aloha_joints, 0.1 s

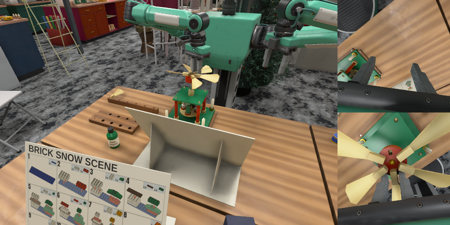R joints 111 19 -94 107 -71 85 107, 480 11 257, 1 3 -100, -37 -93 -3, 21. L joints 123 68 -95 126 115 -103 23, 412 311 312, 0 0 -100, 61 80 0, 70. Torso joints 520. Base. Camera 1243 337 606, -69 -44 -57, -52 85 -3
[2.143, 1.182, -1.660, 2.194, 2.006, -1.794, 0.401, 0.64, 1.945, 0.339, -1.646, 1.861, -1.232, 1.489, 1.876, 0.19, 0.520, 0.000, 0.000, 0.000]

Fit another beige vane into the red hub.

[2.143, 1.183, -1.660, 2.194, 2.005, -1.794, 0.401, 0.64, 1.944, 0.339, -1.647, 1.860, -1.230, 1.491, 1.878, 0.24, 0.520, 0.000, 0.000, 0.000]
